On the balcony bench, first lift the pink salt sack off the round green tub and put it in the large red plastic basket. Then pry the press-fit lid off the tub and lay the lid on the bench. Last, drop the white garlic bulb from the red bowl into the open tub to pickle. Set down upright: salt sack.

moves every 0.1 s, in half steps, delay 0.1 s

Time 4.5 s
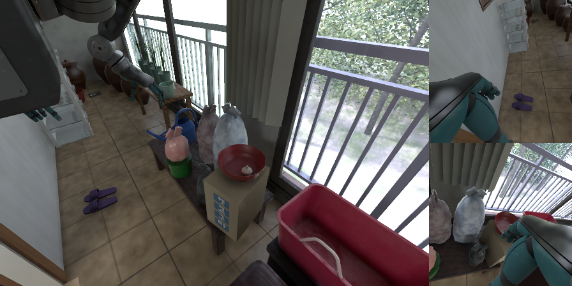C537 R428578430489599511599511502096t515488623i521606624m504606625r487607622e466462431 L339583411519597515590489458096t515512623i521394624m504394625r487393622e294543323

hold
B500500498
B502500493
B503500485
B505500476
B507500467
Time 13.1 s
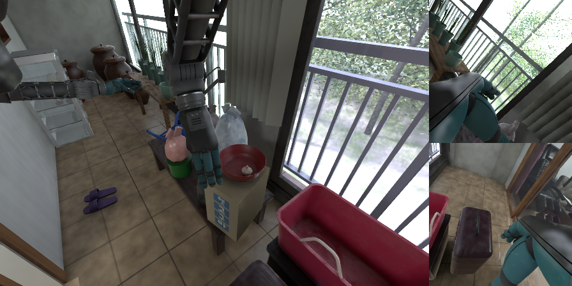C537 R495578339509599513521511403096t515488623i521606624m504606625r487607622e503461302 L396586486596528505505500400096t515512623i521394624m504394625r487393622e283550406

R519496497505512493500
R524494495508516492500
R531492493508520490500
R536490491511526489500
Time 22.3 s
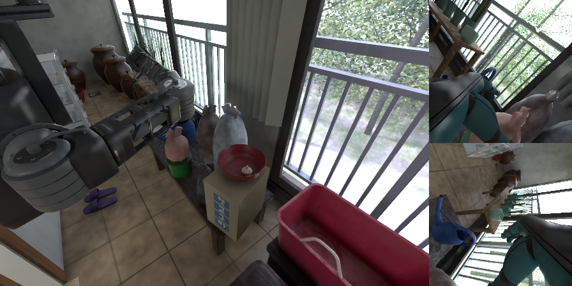C537 R429585492552574541438500578096t515488623i521606624m504606625r487607622e470557380 L396657486596528505506500400096t515512623i521394624m504394625r487393622e284621404

R500544500e500544500 L500544500e500544500
R500546500e500546500 L500546500e501546498
R500546500e500546500 L500548500e501546498
R500544500e500544500 L500542500e497544501
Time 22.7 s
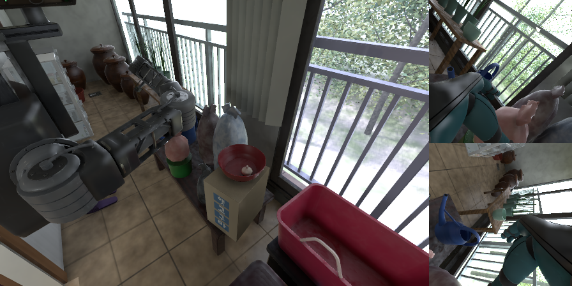C537 R429594492552574541438500578096t515488623i521606624m504606625r487607622e470565380 L396666486596528505505500400096t515512623i521394624m504394625r487393622e284630404

R500544500e500544500 L500544500e497544501
R500546500e500546500 L500546500e499544502
R500546500e500546500 L500546500e501544498
R500542500e500542500 L500542500e500542500
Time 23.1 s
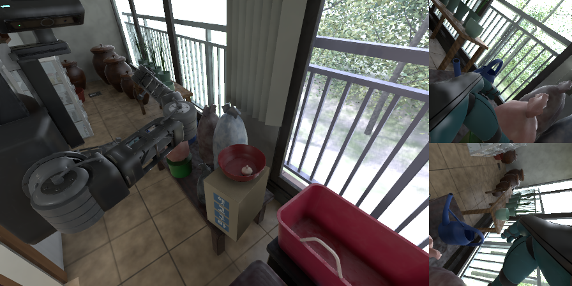C537 R429603492552574541438500578096t515488623i521606624m504606625r487607622e470575380 L396675486596528505506500400096t515512623i521394624m504394625r487393622e284639404

R500538500e500540500 L500538500e497540503
R500534500e500538500 L500534500e492536510
R500528500e497534501 L500528500e489530511
R500520500e497524501 L500522500e492522508
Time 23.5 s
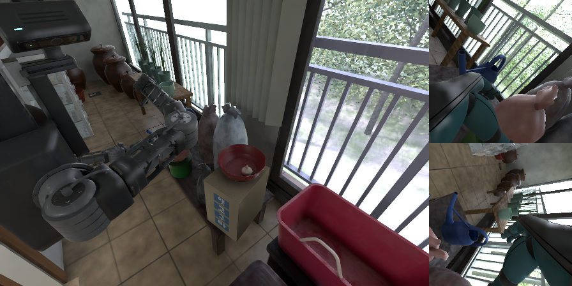C537 R429611492552574541438500578096t515488623i521606624m504606625r487607622e470583380 L396682486596528505506500400096t515512623i521394624m504394625r487393622e284647405

R500514500e500514500 L500514500e499514502
Re500506500 Le501506498
hold
hold
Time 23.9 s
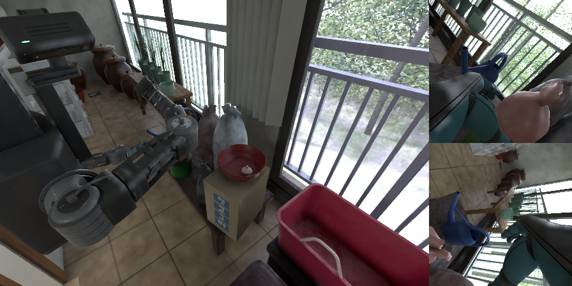C537 R429614492552574541438500578096t515488623i521606624m504606625r487607622e470586380 L396685486596528505506500400096t515512623i521394624m504394625r487393622e283650406

L500502500
R500508500e500508500 L500508500e501508498
R500520500e500520500 L500522500e500520500
R500538500e500536500 L500536500e500536500
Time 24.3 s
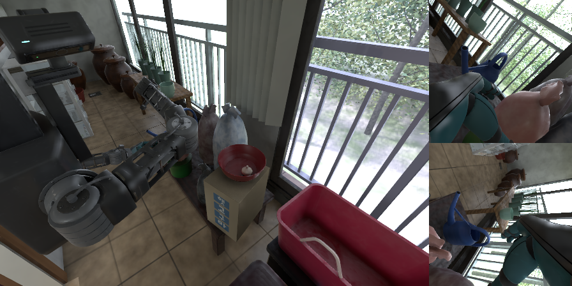C537 R429614492552574542438500578096t515488623i521606624m504606625r487607622e470587380 L396686486596528505506500400096t515512623i521394624m504394625r487393622e283651405

R500550500e500548500 L500550500e505550493
R500558500e500552500 L500556500e509556489
R500554500e500550500 L500556500e508554490
R500548500e500546500 L500548500e503548497
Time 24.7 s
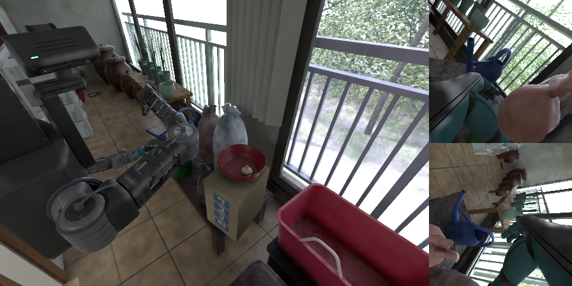C537 R429623492552575541438500578096t515488623i521606624m504606625r487607622e470595380 L396695486596528505506500400096t515512623i521394624m504394625r487393622e284660404

R500544500e500546500 L500544500e499544502
R500544500e500546500 L500544500e500544500
R500542500e500544500 L500544500e499544502
R500544500e500544500 L500544500e499544502
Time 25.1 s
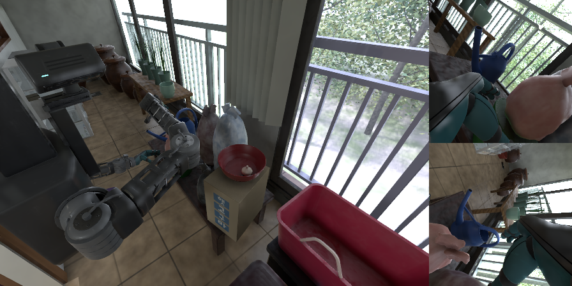C537 R429633492552574541438500578096t515488623i521606624m504606625r487607622e470605380 L396704486596528505505500400096t515512623i521394624m504394625r487393622e284669404

R500544500e500544500 L500544500e497544501
R500542500e500544500 L500542500e496542505
R500530500e497536501 L500530500e488532513
R500514500 L500514500e489516511
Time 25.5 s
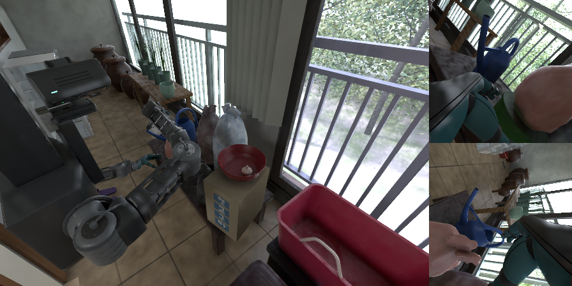C537 R429642492552574541438500578096t515488623i521606624m504606625r487607622e470613380 L396713486596528505506500400096t515512623i521394624m504394625r487393622e284678404

L500504500e496504505
hold
hold
hold
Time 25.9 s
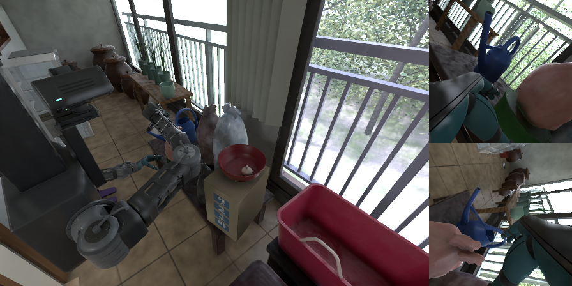C537 R429643492552574542438500578096t515488623i521606624m504606625r487607622e470616380 L396715486596528505505500400096t515512623i521394624m504394625r487393622e283680406

hold
R494528510t500505501i500495501m500495500r500495500e491496507
R489556521e483500510
R489582528i500493501m500495500r500495500e477516514
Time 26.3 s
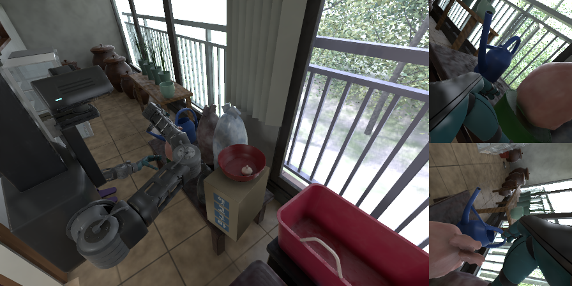C537 R429645493552574541438500578096t515489623i521605625m504605625r487606622e470616380 L396715486596528505506500400096t515512623i521394624m504394625r487393622e283680405

R493588527t500506500i500494500m500495500r500495500
R498586521t500506500i500495500m500495500r500495500
R504576512t500506500i500496500m500495500r500495500e490550504
R508564508t500506500i500495500m500495500r500495500e492546503
